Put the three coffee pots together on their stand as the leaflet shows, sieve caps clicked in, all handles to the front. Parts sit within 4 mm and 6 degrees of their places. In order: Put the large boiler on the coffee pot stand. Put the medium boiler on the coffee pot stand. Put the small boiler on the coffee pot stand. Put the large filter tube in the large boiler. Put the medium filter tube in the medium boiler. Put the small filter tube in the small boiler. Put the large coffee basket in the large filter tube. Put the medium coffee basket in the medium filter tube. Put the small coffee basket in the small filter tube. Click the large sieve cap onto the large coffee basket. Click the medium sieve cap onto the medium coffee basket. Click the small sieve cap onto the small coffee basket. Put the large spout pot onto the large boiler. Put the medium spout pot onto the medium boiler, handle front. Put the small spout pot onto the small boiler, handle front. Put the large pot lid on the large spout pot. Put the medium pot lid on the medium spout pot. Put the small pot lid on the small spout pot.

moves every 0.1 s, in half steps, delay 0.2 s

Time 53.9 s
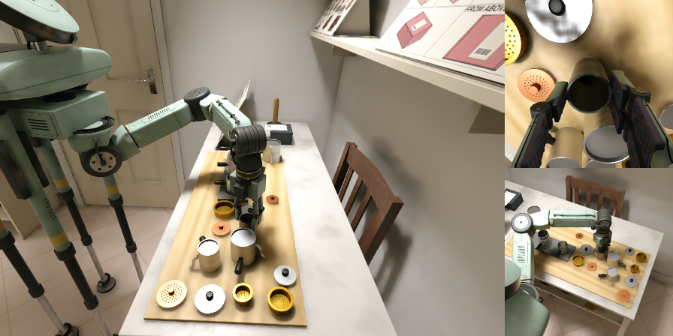C531 R498625389500600500588499452046e456567469

R488436547e469472529
R482440572e456472547
R479446588e448480558
R478452594e443486559
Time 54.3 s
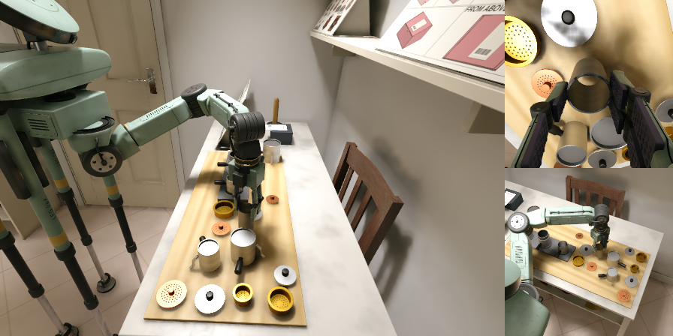C531 R497616394501600499588499452046e452563472

R476460593502500502500e442492557
R476464595e442496555
R476468597e440502555
R477474600e439504551
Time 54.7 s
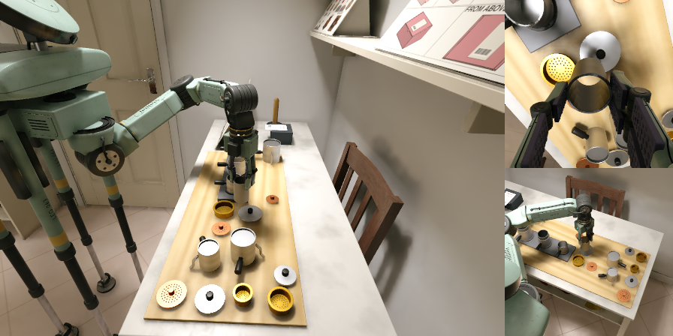C531 R493605413501600499588499452046e440560486

R478488594e441510547
R480504582e449516540
R489522553e469520527
R496532522e487518514
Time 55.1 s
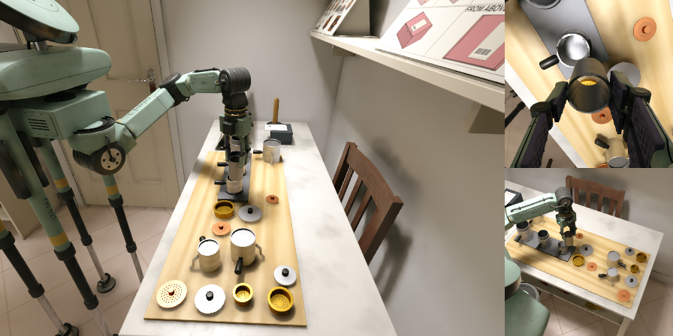C531 R488600434501600499588499452046e426561497

R499524504
hold
hold
R500502498
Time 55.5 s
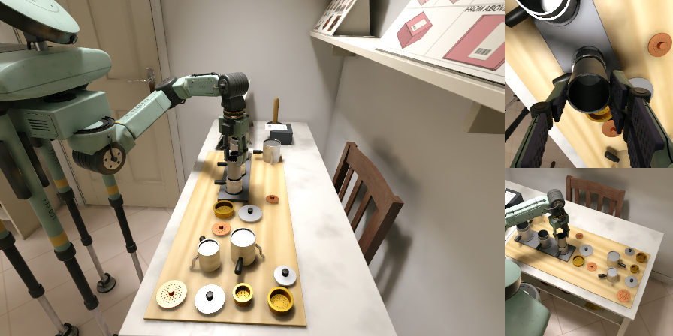C531 R486605441500600500588500452046e422565501

R500504498
R500508500
R500510500
hold
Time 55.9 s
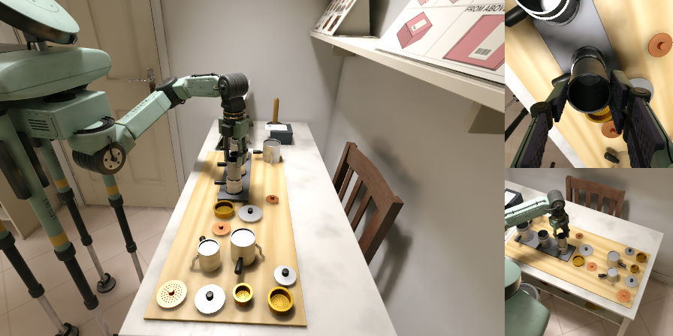C531 R486605441500600500588500452046e422565501

hold
hold
R498518502
R498538502
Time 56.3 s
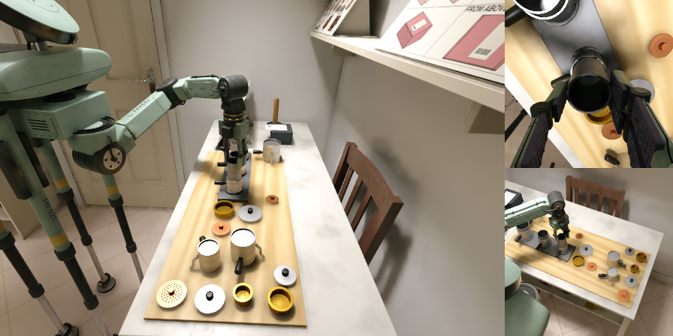C531 R486607441500600500588500452046e422566502

R500550500e501522508
R500552500e501522508
R500538500e499516506
R500520500500500500514e499510504
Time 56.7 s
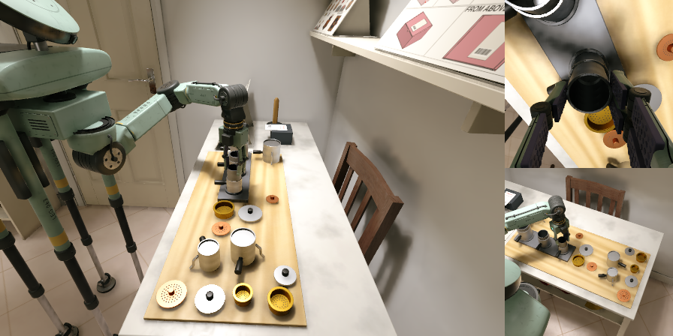C531 R486616441500600500588500452046e422571503

R500508500e500504502
Re500498500
hold
hold
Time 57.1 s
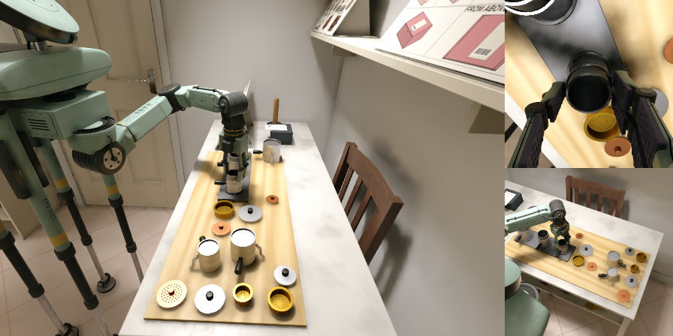C531 R486619441500600500588500452057e422572504

hold
R499474494
R497452483500500500539
R489456456e515470480
R481472430e527470472
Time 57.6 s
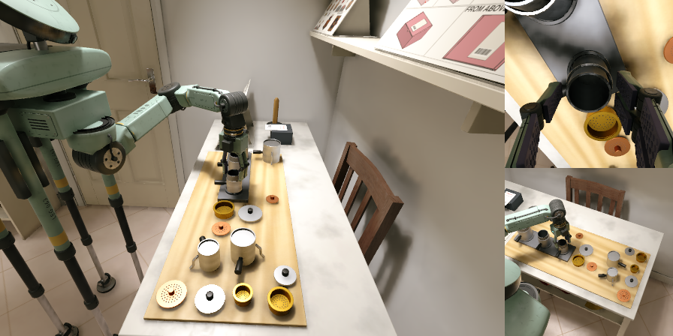C531 R486616440500600500588500452060e423569503

R477494417e536478469
R478514415e537488472
R482540428e537500474
R485558443e534514481
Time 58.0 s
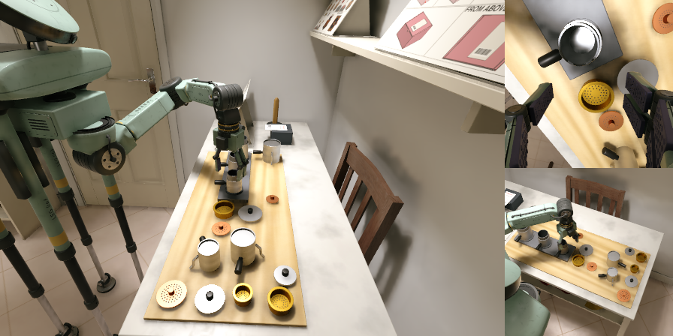C531 R482611428500600500588500452084e428565498

R492562464e524522492
R496554485e512522500
R497534495
hold
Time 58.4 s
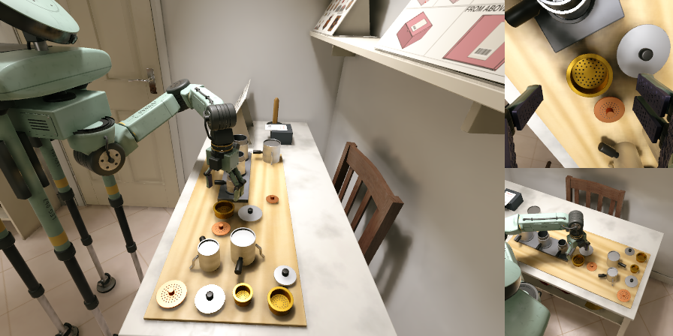C531 R479621415500600501588500452099e435566493

R500500500
hold
R500502500500500500485
R500518500
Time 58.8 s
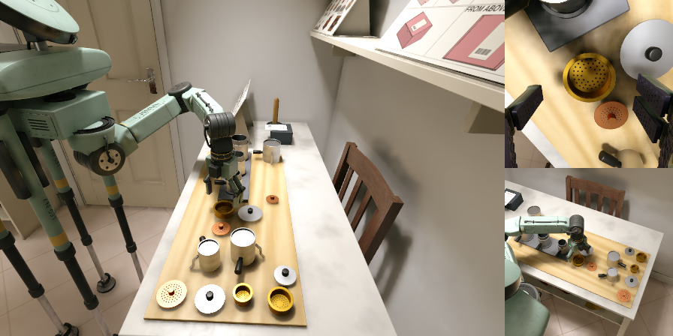C531 R479626414500600500588500452099e435568494

R500534500
R502536500
R500530500500500500491
R500518500e500502502
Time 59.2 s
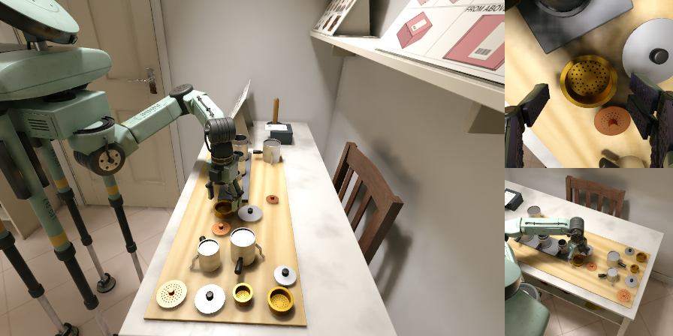C531 R479631414500600500588500452084e436570494

R500510500
hold
hold
R500500500500500500482
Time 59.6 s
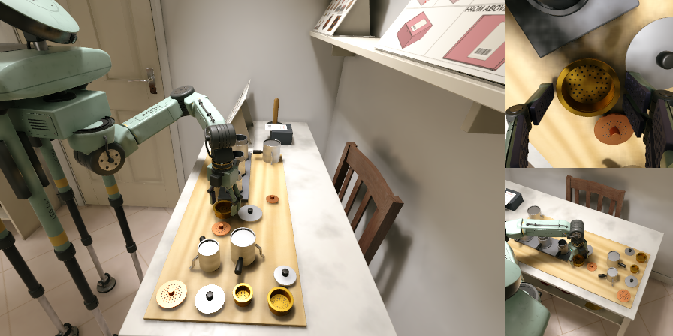C531 R479634414500600500588500452078e437572494

hold
hold
hold
hold
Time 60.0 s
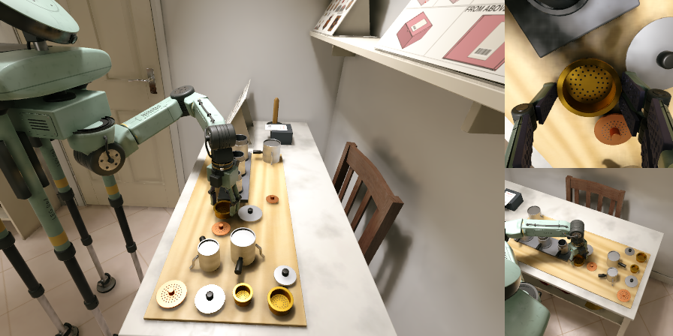C531 R479634414500600500588500452070e437572494

hold
hold
hold
R500472502
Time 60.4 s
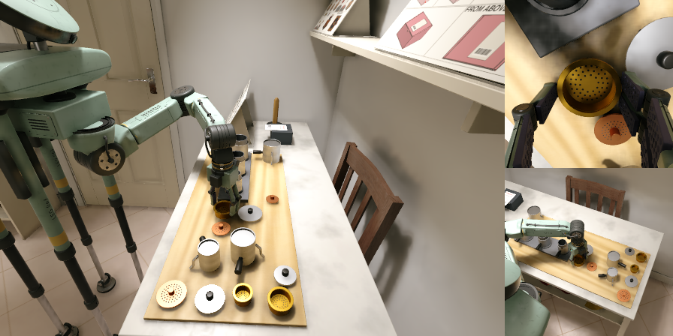C531 R479634414500600500588500452070e437572494

R499440504
R502414514e479464503
R502406525e473460504
R505404541500500500500e466468510
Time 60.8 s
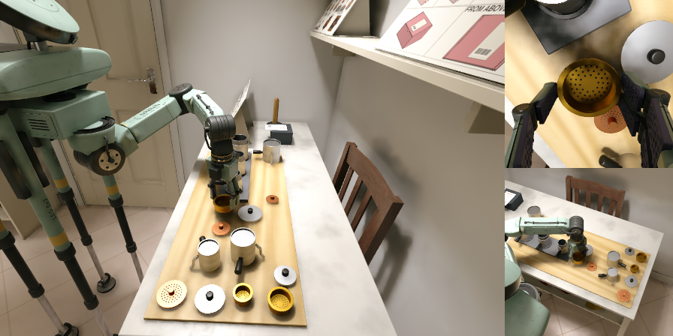C531 R479625415500600500588500452070e436570494

R506410558e461476516
R507426576e456486523
R509440589e455494525
R510454597e453502529
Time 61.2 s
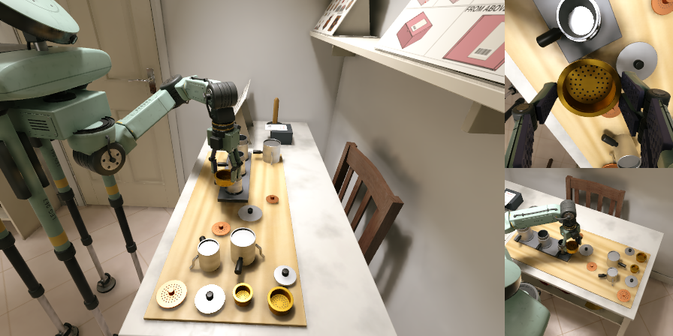C531 R480606425501600499588499452070e428563496

R509470601e455508527
R511480605e457514527
R510488607e461516524
R512494610e454500519
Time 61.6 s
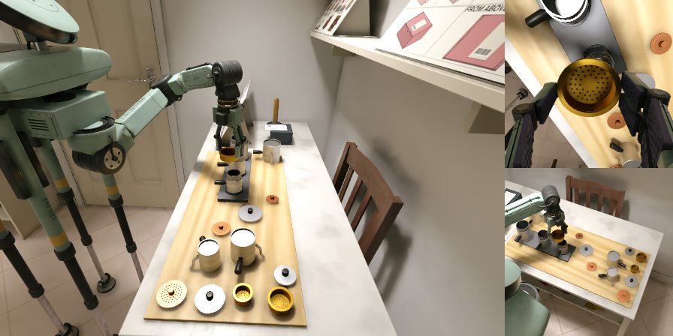C531 R482597447500600499588500452070e418563502

R512500611e447486513
R510502611e458494511
R510502609e471512513
R510504607e484516511
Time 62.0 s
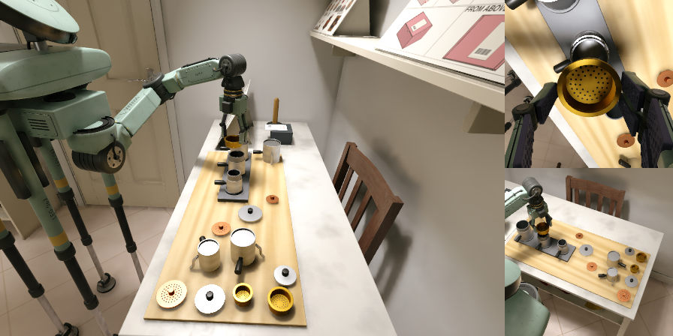C531 R485595473500600499588500452070e406564507

R511508605e486514510
R510516599e485500504
R509522591e486488500
R506528560e489498502
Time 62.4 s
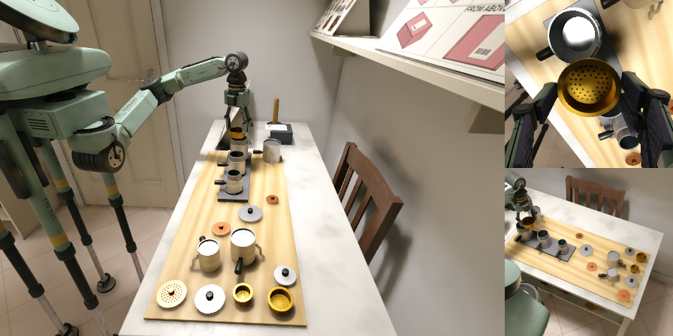C531 R487597493500600499588500452070e404566509

R503532529e495508505
R503524507
hold
hold
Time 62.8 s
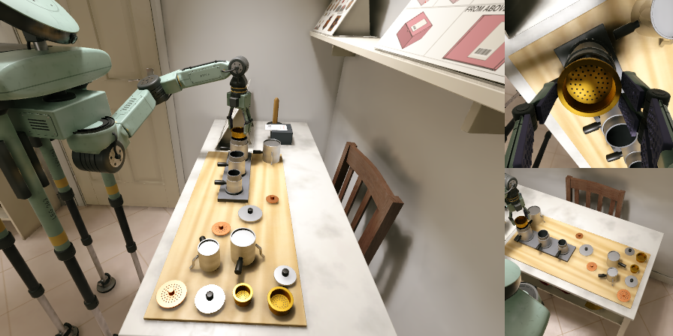C531 R488603504500600500588500452070e401566510

hold
R500504500
R500508500
R500510500
R500510498
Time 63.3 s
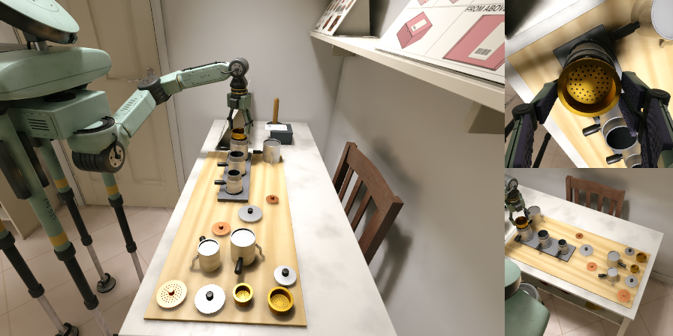C531 R488604504500600500588500452070e401567510

hold
hold
hold
R500512500
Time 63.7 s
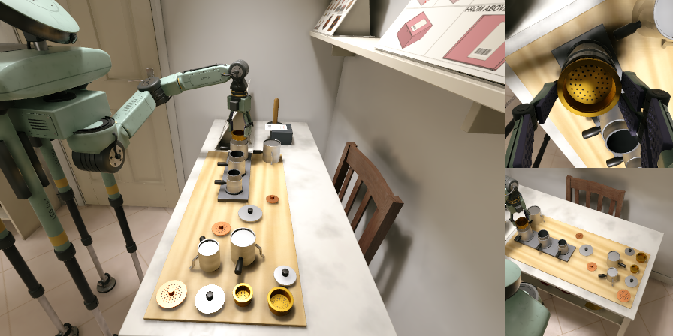C531 R488605504500600500588500452070e401568511

R500522500
R500524500
R500516500500500500514
R500508500
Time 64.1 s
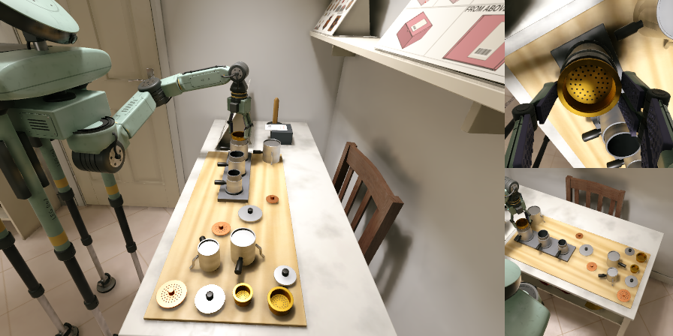C531 R488608504500600500588500452070e401570511

hold
hold
hold
hold
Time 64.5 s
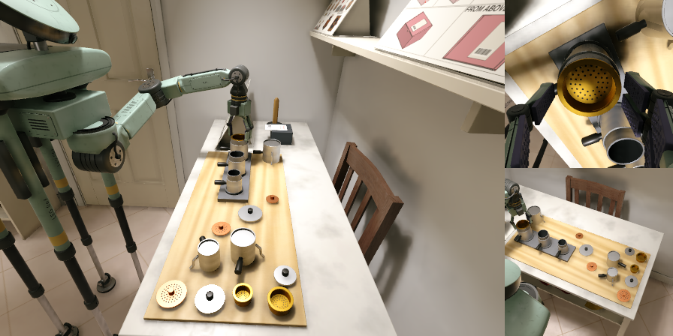C531 R488610504500600500588500452080e401571512

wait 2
R503480482e507482493
R507462461500500500503e514472488
R514464429e523474486
R518480406e531482485
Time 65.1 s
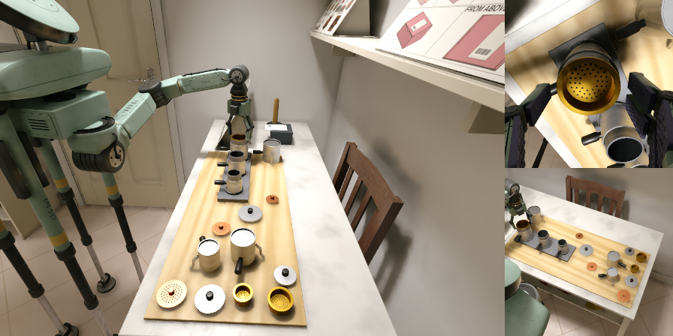C531 R488608503500600500588500452084e401570511

R520492396e537488484
R520496394e542486481
R520500396e544486479
R520504396e547486475
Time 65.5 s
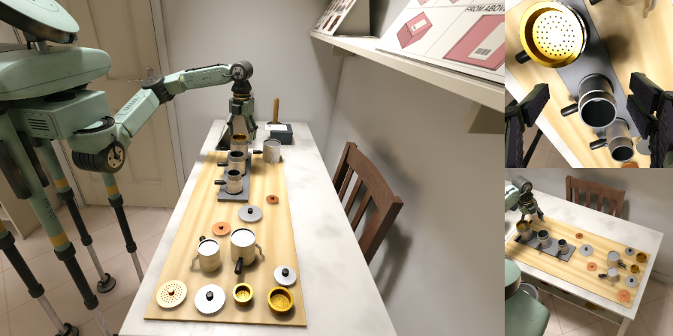C531 R492603481500600501588500452087e410564506

R520504394e551488472
R520504396e554490469
R520506396e554492467
R520508394e557490461
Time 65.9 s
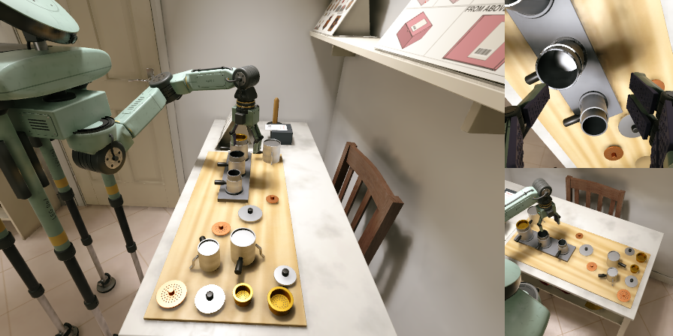C531 R496604461500600501588500452087e418562502

R520508392e558490455
R518508395e557492453
R519508398e565512452
R520508396e571524449
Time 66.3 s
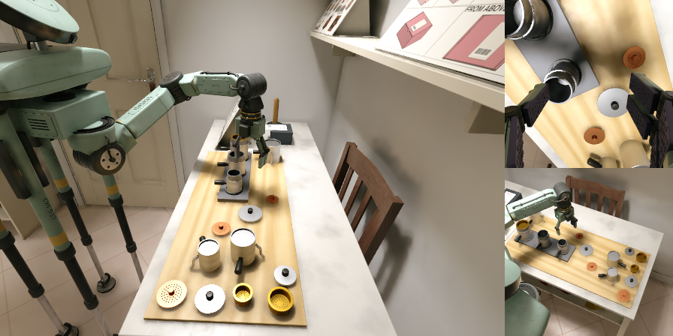C531 R500605435500600501588501452087e434559490

R520508394e567516440
R520508396e558502433
R519508398e552500430
R520508396e549500425
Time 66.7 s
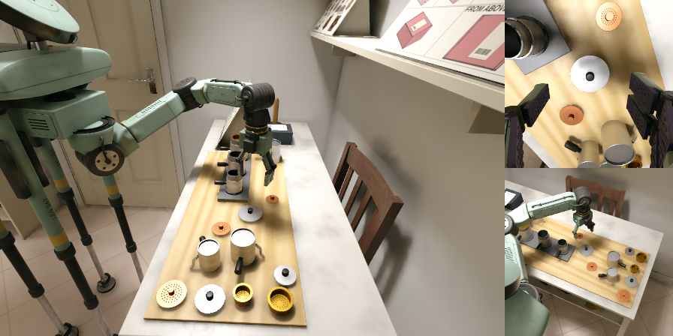C531 R504607415500600500588501452087e445562481

R520510394e546500421
R520510394e543502416
R520510394e539506413
R520512394e536510409
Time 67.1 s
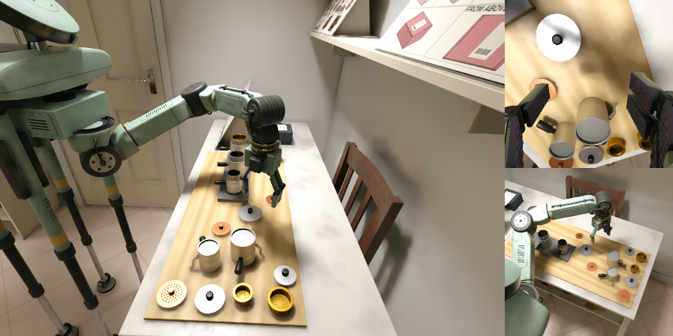C531 R508609392499600501588501452087e456562464

R520514396e530512408
R520516392e524514403
R520520396e519516402
R519522398e513520401
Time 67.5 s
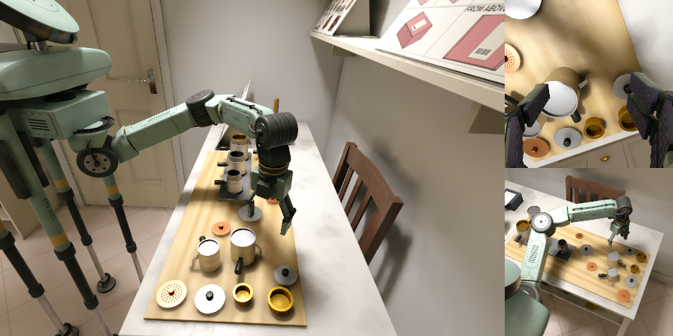C531 R512611369499600500588501452087e464564444

R519530400e509528400
R518538406e502530403
R516546428e500530425
R510546453e499524455
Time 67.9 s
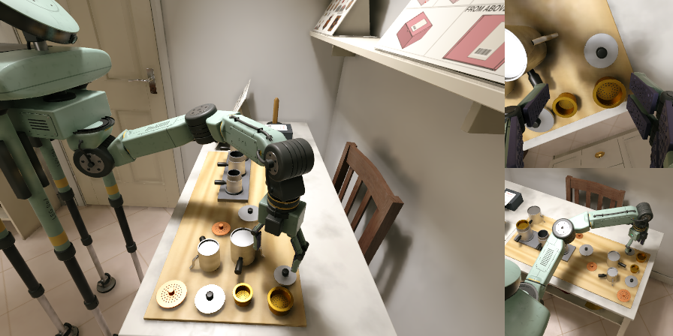C531 R517617344499600501588501452087e467570415

R506530477e501518480
Re500506498
R502500500
hold
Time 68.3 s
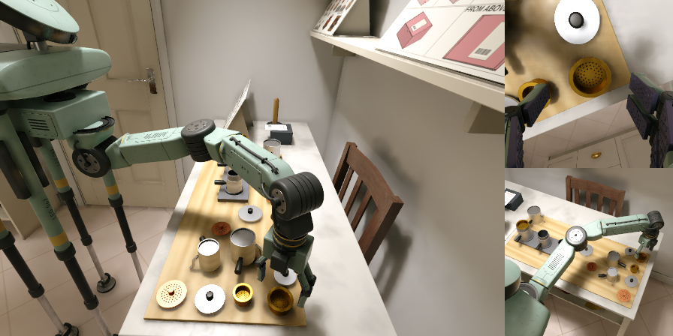C531 R518625335500600500588501452087e467574408

R500504502500500500485
R500520500
R500534500
R500536500
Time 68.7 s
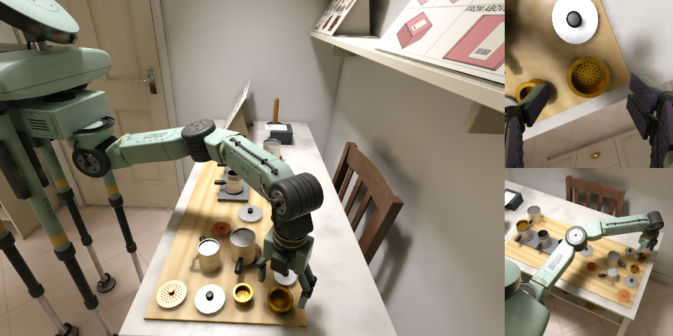C531 R518625335500600500588500452087e467574409

R500530500498500500491
R500520500
R500512502
hold
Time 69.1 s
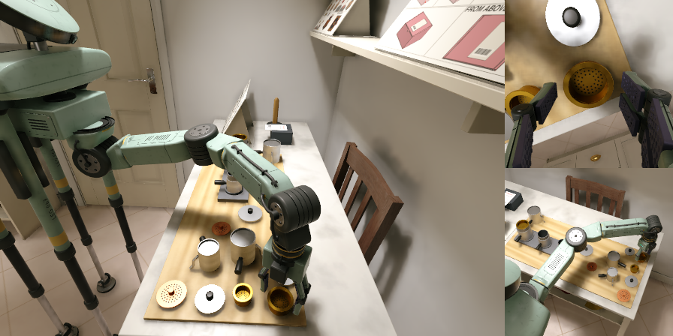C531 R518632335500600500588500452069e468577410

hold
R500500500500500500482
hold
hold
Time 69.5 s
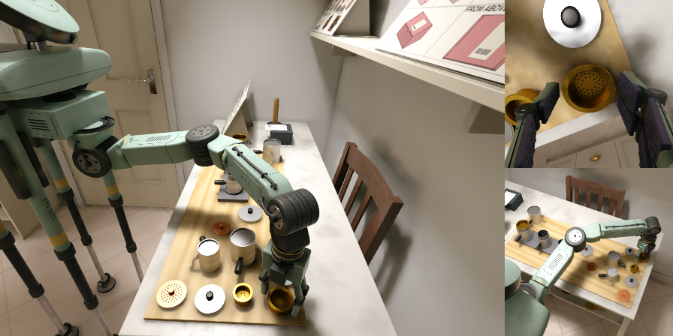C531 R518634335500600499588500452066e468578411

hold
hold
hold
hold
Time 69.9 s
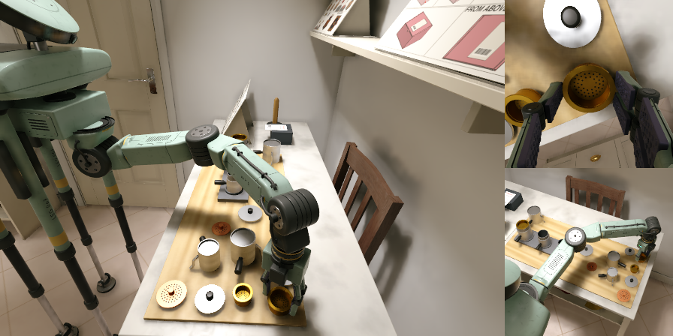C531 R518634335500600499588500452057e468578411

hold
R500470502
R498438510e491464505
R493416531
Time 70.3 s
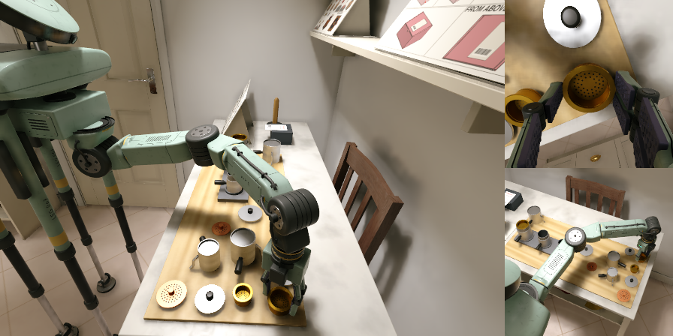C531 R518634335500600499588500452057e468578411

R487416555
R483424576
R479438590e492458586
R477452600e486462597
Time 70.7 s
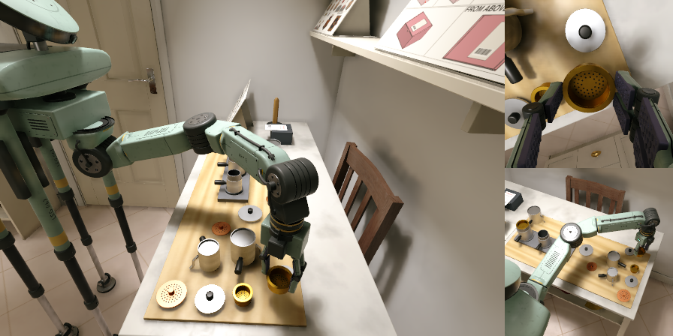C531 R517618342501600499588499452057e467570417

R476460604e481470600
R474470605e477478598
R474474607e469482600
R476480607e466488594
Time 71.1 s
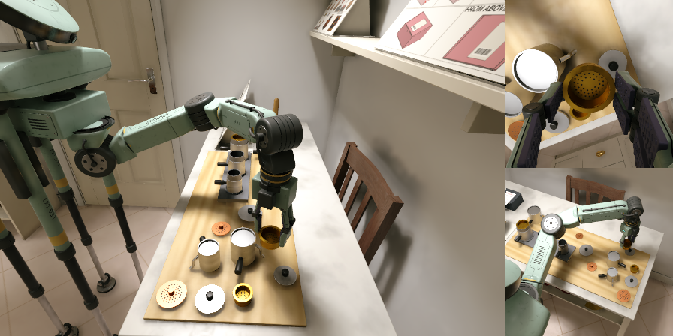C531 R512607362501600499588499452057e464562438

R475484611e462492593
R475486611e456494590
R473488613e453496587
R473490613e449502585
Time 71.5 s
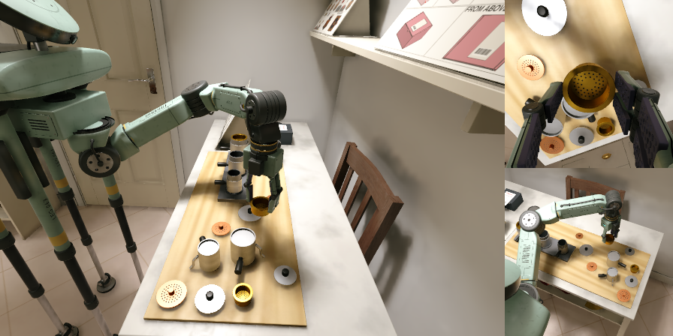C531 R507602386501600499588499452057e457559459

R473492613e444504582
R475494611e441506575
R476494609e440508569
R475494611e438512565
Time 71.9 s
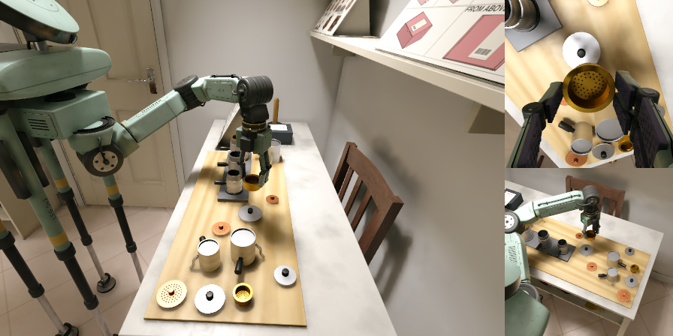C531 R501600410501600499588499452057e445559479

R473496613e437514562
R473496613e436514556
R475498611e435514550
R475502609e438518544
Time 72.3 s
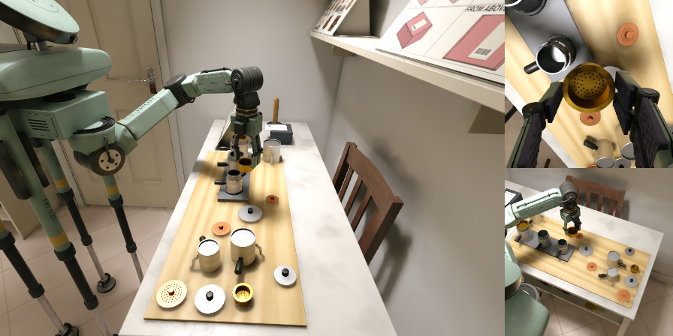C531 R495599437500600499588499452057e428562496

R474504609e438520540
R475512601e443522535
R478520592e448522530
R488530559e461506518
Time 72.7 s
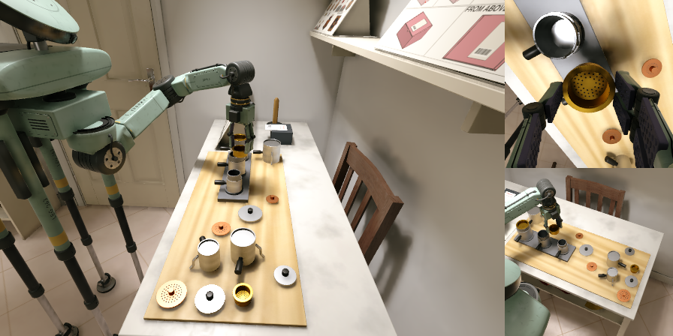C531 R490599457500600499588499452057e417565504

R495534530e470492507
R498524510e486488500
hold
hold
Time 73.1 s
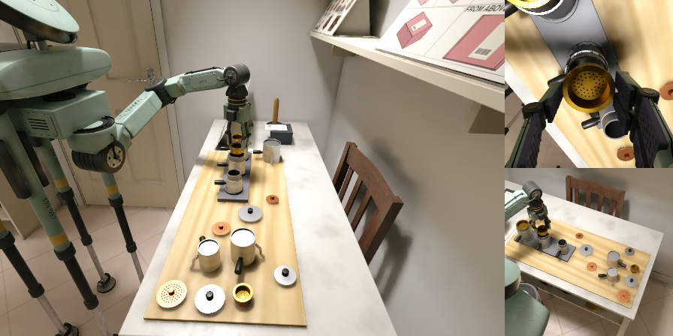C531 R487605471500600499588500452057e408567508

hold
R498504500
R498508500
R500510500
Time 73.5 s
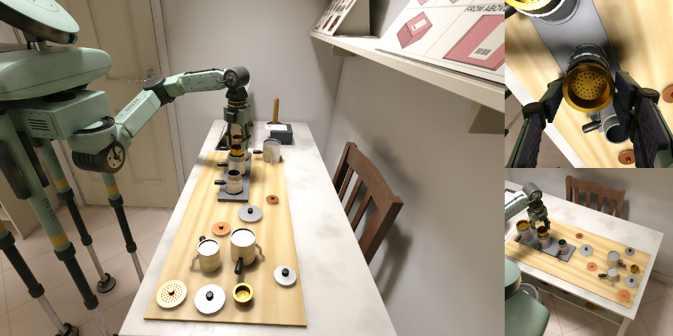C531 R487606471500600500588500452057e407567508

R500510500
hold
hold
hold
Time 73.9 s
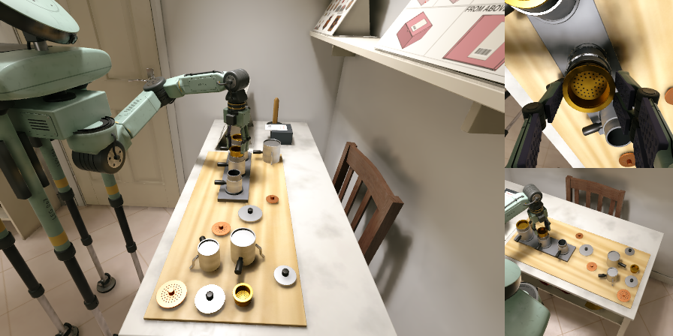C531 R487608471500600500588500452057e407568509

R502510500
R502522502
R500524500
R498516500500500500515
